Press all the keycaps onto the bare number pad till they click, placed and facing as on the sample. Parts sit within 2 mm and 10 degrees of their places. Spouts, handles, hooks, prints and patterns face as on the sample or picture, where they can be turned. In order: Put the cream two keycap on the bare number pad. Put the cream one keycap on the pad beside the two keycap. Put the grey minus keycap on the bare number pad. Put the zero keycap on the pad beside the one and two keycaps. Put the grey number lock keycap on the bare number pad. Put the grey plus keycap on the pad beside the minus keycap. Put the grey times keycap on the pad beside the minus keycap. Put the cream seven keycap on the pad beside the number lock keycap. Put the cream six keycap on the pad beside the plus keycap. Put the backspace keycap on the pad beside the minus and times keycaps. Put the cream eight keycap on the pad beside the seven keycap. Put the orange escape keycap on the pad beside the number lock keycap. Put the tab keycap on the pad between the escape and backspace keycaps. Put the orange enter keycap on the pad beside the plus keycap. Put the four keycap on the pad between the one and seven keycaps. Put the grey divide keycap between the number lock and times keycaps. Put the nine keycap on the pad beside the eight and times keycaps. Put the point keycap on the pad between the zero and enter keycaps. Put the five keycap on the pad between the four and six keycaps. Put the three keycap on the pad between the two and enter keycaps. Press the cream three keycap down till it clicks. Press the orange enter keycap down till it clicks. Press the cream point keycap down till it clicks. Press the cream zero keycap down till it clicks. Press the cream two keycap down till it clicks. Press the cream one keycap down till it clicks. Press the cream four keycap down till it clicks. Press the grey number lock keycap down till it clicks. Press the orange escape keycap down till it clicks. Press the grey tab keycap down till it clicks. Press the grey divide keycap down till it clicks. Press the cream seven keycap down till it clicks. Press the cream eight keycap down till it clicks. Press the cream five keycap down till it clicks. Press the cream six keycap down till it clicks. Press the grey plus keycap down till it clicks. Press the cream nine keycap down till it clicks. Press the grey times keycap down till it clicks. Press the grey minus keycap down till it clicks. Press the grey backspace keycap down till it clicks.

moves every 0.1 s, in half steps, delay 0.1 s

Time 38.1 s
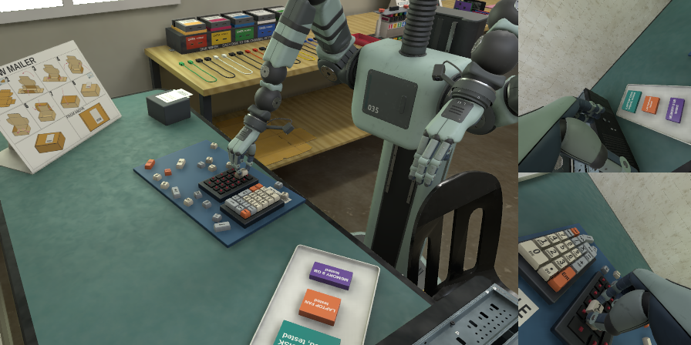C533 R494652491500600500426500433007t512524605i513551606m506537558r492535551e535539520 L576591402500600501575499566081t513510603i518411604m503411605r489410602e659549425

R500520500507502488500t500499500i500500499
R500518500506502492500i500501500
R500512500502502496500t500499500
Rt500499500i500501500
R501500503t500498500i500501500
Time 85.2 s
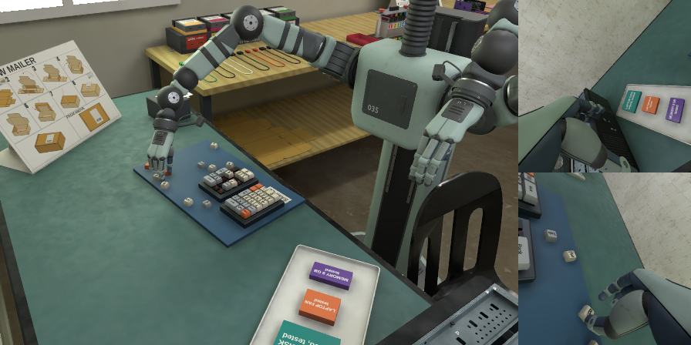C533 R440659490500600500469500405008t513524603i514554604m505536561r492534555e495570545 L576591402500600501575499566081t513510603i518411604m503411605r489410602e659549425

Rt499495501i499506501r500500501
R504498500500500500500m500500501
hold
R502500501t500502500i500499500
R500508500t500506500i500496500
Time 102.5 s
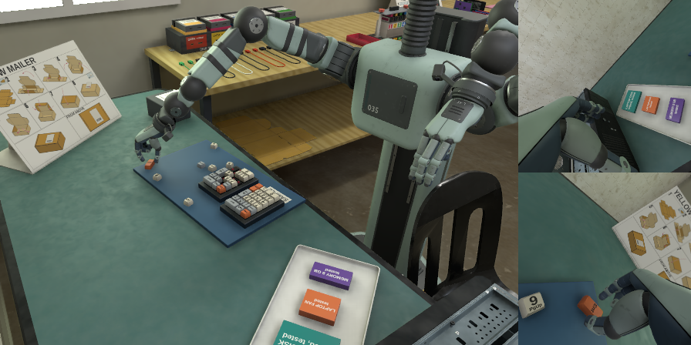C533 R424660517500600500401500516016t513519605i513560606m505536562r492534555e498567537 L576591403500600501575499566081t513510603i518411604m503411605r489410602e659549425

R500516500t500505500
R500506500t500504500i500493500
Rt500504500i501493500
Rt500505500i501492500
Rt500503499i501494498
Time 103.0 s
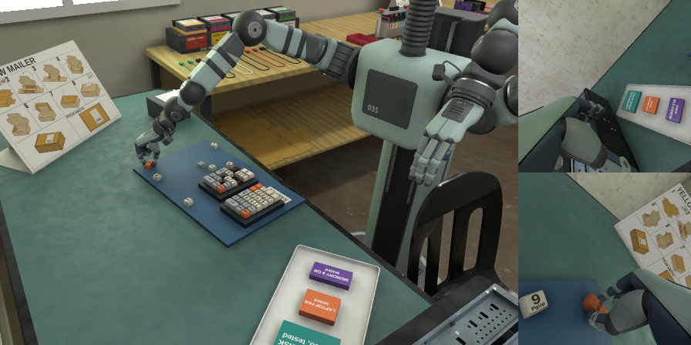C533 R423663517499600500401499516007t513525605i513553607m505536562r492534555e497569536 L576591403500600501575499566081t513510603i518411604m503411605r489410602e659549425

R504500502t500504498i501493497m500500498r500500498
R504484500499496497500m501500497
R509464500498492499500i501495498r500500497
R527446499500474500500t501505499m500500497
R546444494500450500500
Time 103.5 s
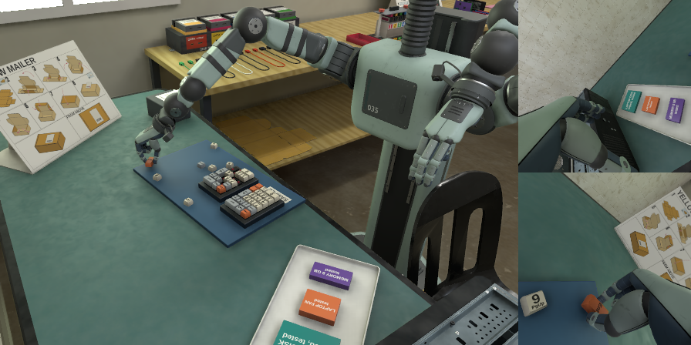C533 R425658517500600500401500511007t512524604i513551605m506537560r492534553e500562540 L575592402500600501575499566081t513510603i518411604m503411605r489410602e659549426

R566464490500426500500
R580486487501412498500i500496499m500500499r500501499e516462573
R584498482501406498500
R584500482499402497500
R586500483499402497500
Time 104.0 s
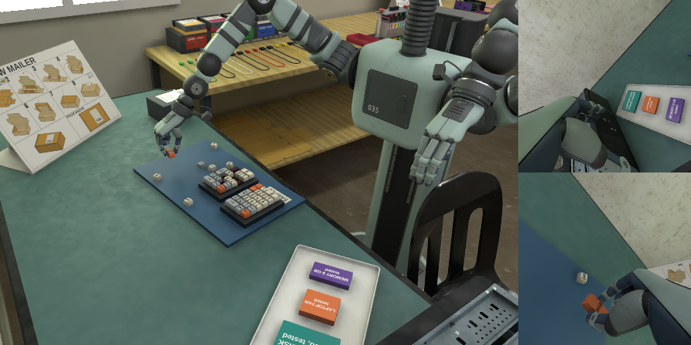C533 R445651513500600500421500439007t513524604i513552606m505537558r492535551e504551558 L576591403500600501575499566081t513510603i518411604m503411605r489410602e659549425

R586500483500404500500
R586500483500404500500
R586500483501404498500
R585500485501404498500
R585500485501404498500
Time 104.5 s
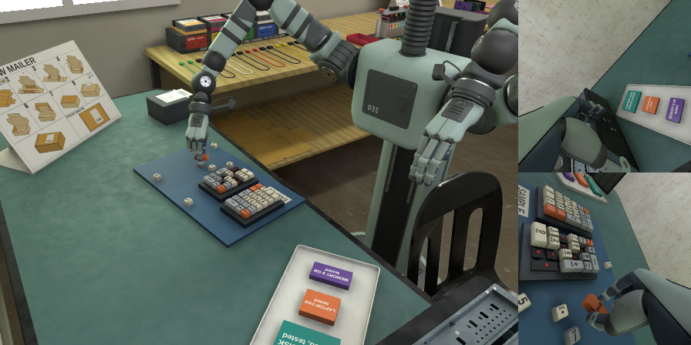C533 R468651508499600500500500400007t513524604i513552606m505537558r492535551e504551559 L576591403500600501575499566081t513510603i518411604m503411605r489410602e659549425

R581502485501408498500
R570504485501420498500
R548504490501446498500
R528504497501470498500
R513502501500486500500
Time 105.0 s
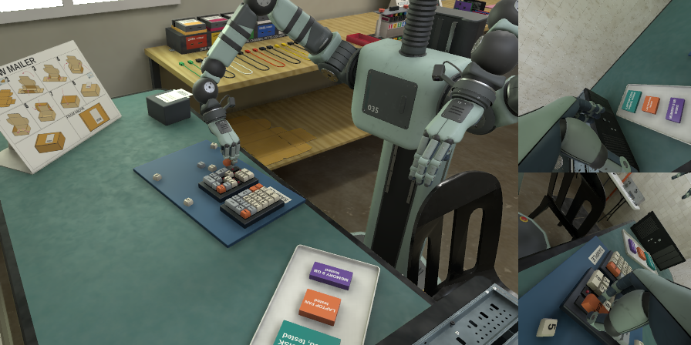C533 R486652504500600500565500424007t513524604i513552606m505537558r492535551e504552548 L576592402500600501575499566081t513510603i518411604m503411605r489410602e659549425

R504500502500496500500
hold
hold
R500510500t500502500i500498500
R500518500t501500500i500499500
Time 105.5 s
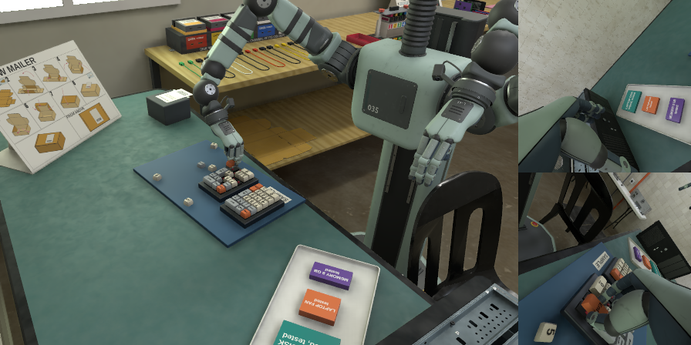C533 R487653504500600500567500426008t513524604i513552606m505537558r492535551e504553547 L576591403500600501575499566081t513510603i518411604m503411605r489410602e659549425

R500516500t500499500i500501500
R500510500
Rt500499500i500501500
Rt500499500i500502500
Rt500495500i500505500
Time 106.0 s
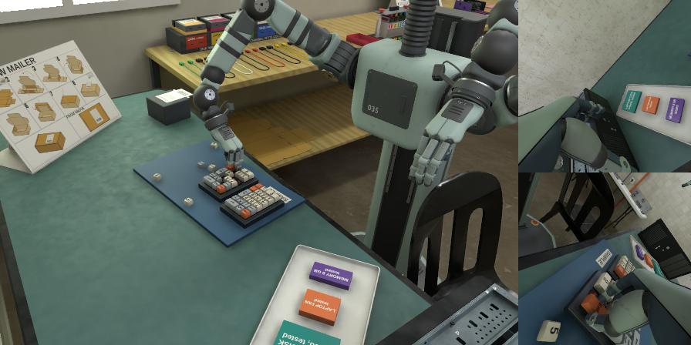C533 R486656504500600500567500426010t513522605i513553606m505537557r492535551e503555547 L576591403500600501575499566081t513510603i518411604m503411605r489410602e659549425

R501498503i500507500m500500502r500499502
R501488503t500497500r500499503
R499478506r500499503
R492476523500494500500t500501500m500500502r500500502
R484480546500484500500
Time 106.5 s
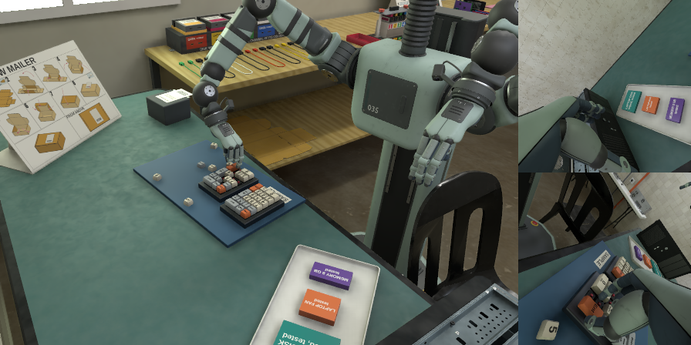C533 R486652506500600500569500427017t513518605i513560606m505537560r492534554e504553548 L576591402500600501575499566081t513510603i518411604m503411605r489410602e659549425

R471488577500474500500m500500502r500500501
R459496604500464500500m500500502
R455498618500460500500
R454500620501460498500
R460514605501464498500
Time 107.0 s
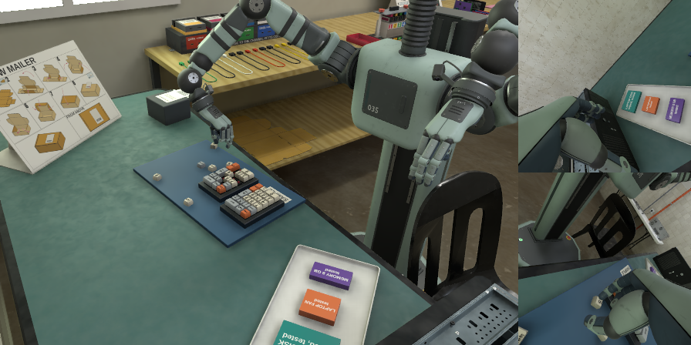C533 R474651534500600500589500453017t513519605i513560606m505537562r492534555e500558556 L576591403500600501575499566081t513510603i518411604m503411605r489410602e659549425

R469528585500470500500
R482538551502482501500
R493540521502492501500
R499524506
hold
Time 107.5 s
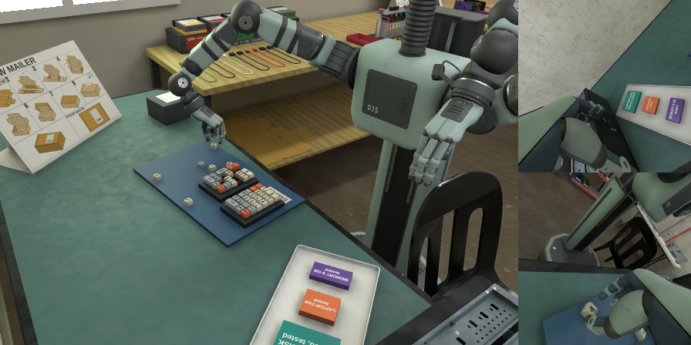C533 R469660546500600500595500468017t513519605i513560606m505537562r492534555e495567557 L575591403500600501575499566081t513510603i518411604m503411605r489410602e659549425

R503498499
hold
hold
hold
R501510498t500504500i500495500
R499520497t500505500i500493500
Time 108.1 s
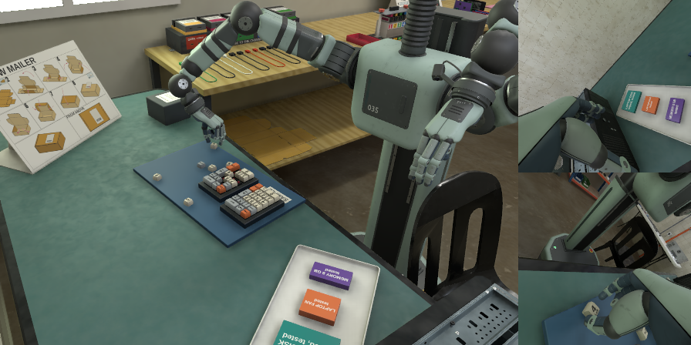C533 R469660546500600500595500467016t513519605i513560606m505537562r492534555e495568557 L576591403500600501575499566081t513510603i518411604m503411605r489410602e659549425

R499516497t500505500i500493500
R500506500t499505500i500493500
Rt499504500i500492499
Rt500505500i501491499
R500504500t501503499i501493498
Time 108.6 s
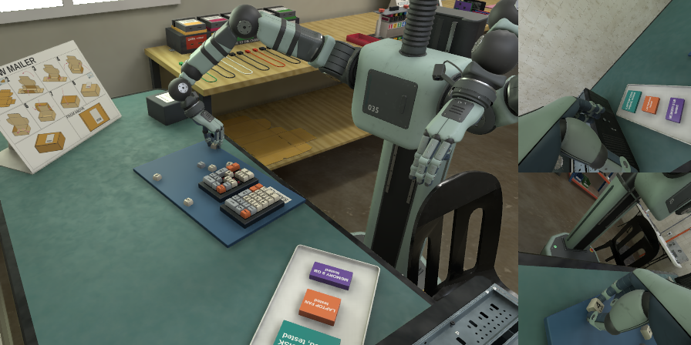C533 R469663546500600500595500468007t512525605i513554607m505537562r492534555e494569557 L576591403500600501575499566081t513510603i518411604m503411605r489410602e659549425

R500500500t501505498i501492497m500500498r500500498
R500486500500502500500m500500497
R503466497500508500500i501494498r500500497
R508448486499528502500t500505499i501495499m500500497
R514442473499550502500
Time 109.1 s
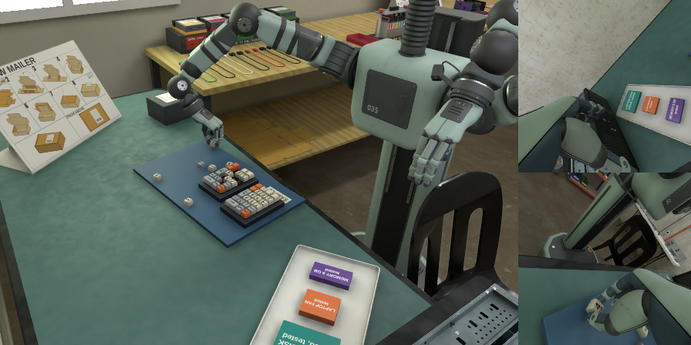C533 R469658545500600500593500462007t513524605i513551605m505537560r492534553e497564559 L575591403500600501575499566081t513510603i518411604m503411605r489410602e659549426

R520462461500574500500r500501499e534448548
R521486452500590500500e534456548
R521496448500596500500
R521498448500596500500
R521498448499596502500
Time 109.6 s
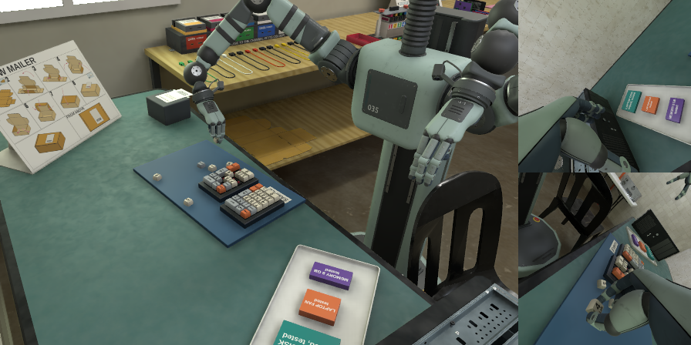C533 R474651532501600500539500408007t513524605i513551606m505537558r492535551e507551570 L576591403500600501575499566081t513510603i518411604m503411605r489410602e659549425

R522498446499598502500
R522498446499598502500
R518498449501596503500
R516498453501590503500
R515498456499582502500
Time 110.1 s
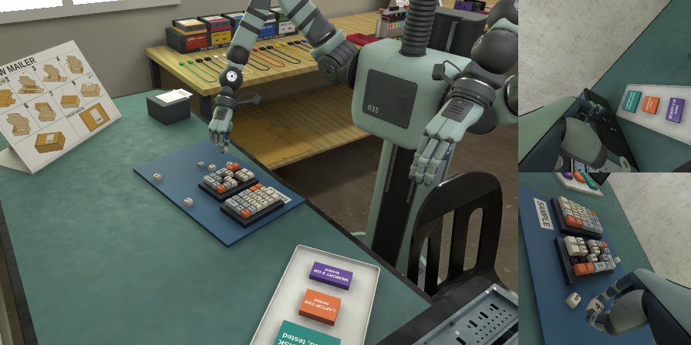C533 R479651518500600501450501413007t513524605i513551606m505537558r492535551e515541562 L576591403500600501575499566081t513510603i518411604m503411605r489410602e659549425

R514498458499576502500
R515498461499572502500
R514496463497570501500
R514496463497572501500e559506382
R515498461499576502500t501506499m500500499e539518412
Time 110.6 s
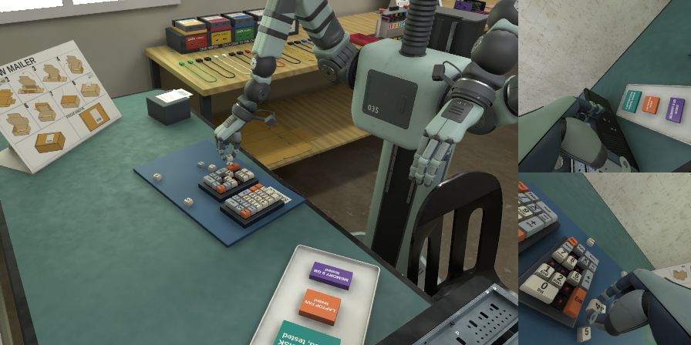C533 R484651507500600501406501466007t513524605i513551606m505537558r492535551e528538528 L576592402500600501575499566081t513510603i518411604m503411605r489410602e659549425

R514498458499582502500e536524422
R515496456497590501500e542532420
R517498451497596501500e532538427
R519500452499592502500e499546447
R518502460499580502500e483548460
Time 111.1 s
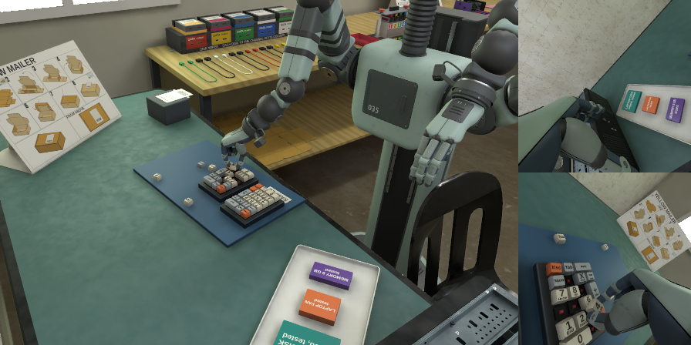C533 R488651494500600500411500545007t513524605i513552606m505537557r492535551e535546509 L576592402500600501575499566081t513510603i518411604m503411605r489410602e659549425

R510504476498556499500
R507504490500530500500
R503502497500512500500
hold
hold
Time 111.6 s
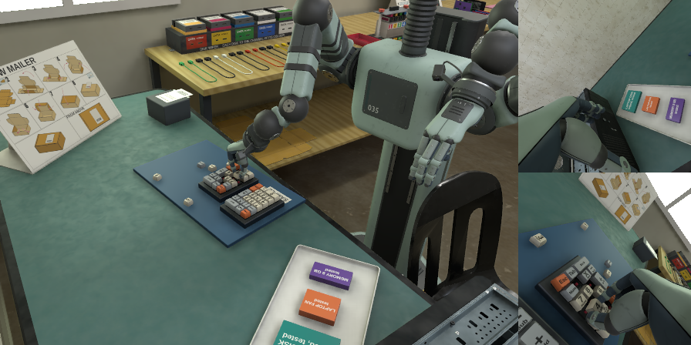C533 R491652488500600500433500574007t513524605i513552606m505537557r492535551e534552505 L576591402500600501575499566081t513510603i518411604m503411605r489410602e659549426

hold
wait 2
R500498504
R499498506
hold
hold
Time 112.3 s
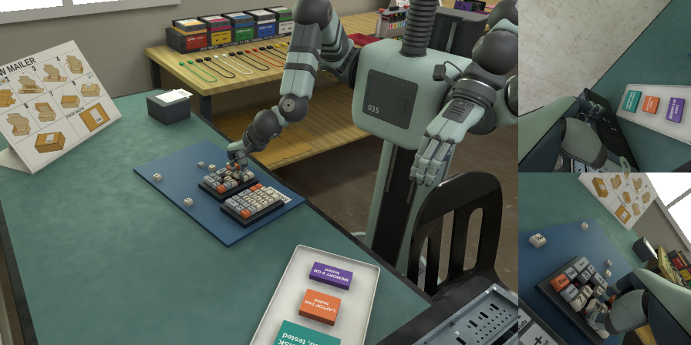C533 R490652489500600500433500574007t513524605i513552606m505537557r492535551e534551505 L576592402500600501575499566081t513510603i518411604m503411605r489410602e659549425

R499502502i500495499
R499512502500502500500t500503499i500498499
R501522503500504500500t500499500i501500500
R501520503i501500500
R501512503t500499500i500501500
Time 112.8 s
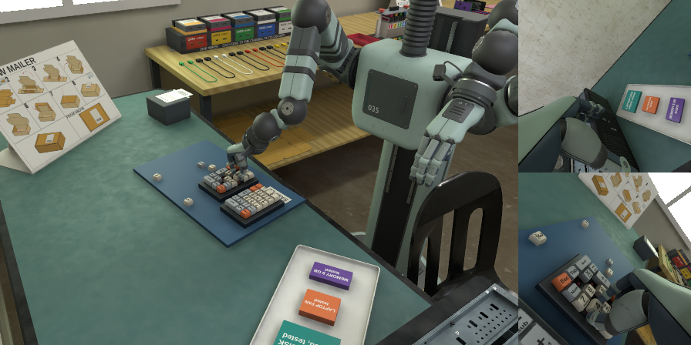C533 R490655489500600500434500575008t513523605i513553606m505537557r492535551e532554504 L576592402500600501575499566081t513510603i518411604m503411605r489410602e659549425

Rt500499500
Rt500498500i499502500
R501500503t500495500i499505500m500500501
R501498503t500495500i500507500m500500502r500499502
R499488502t500497500m500499503r500499503
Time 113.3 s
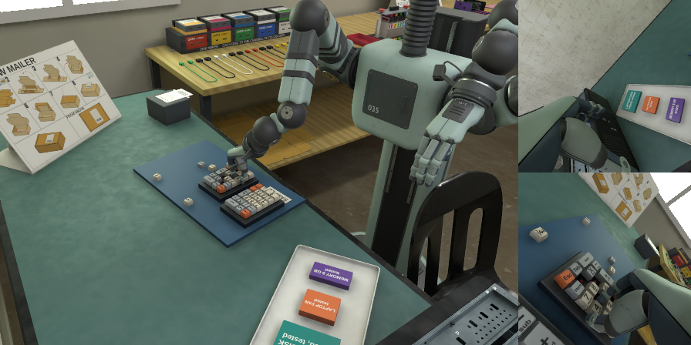C533 R491656489500600500434500575014t513520605i513556606m506537557r492535551e532555504 L576591402500600501575499566081t513510603i518411604m503411605r489410602e659549425

R498478505i500503499m500499503r500499503
R487476519m500500503
R470480533500496500500t500501500r500500501
R447490555500492500500
R428496573500488500500
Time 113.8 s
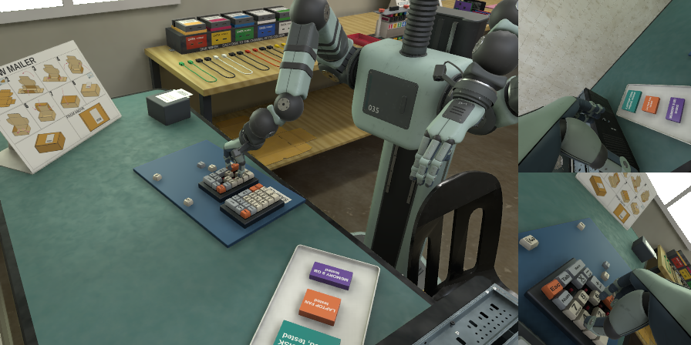C533 R484651495500600500432500573017t513519605i513560605m506536562r492534555e530550509 L576592402500600501575499566081t513510603i518411604m503411605r489410602e659549426

R420498583500486500500
R420502583500488500500m500500501
R430512574500490500500
R445524561500490500500i500499500
R466534537
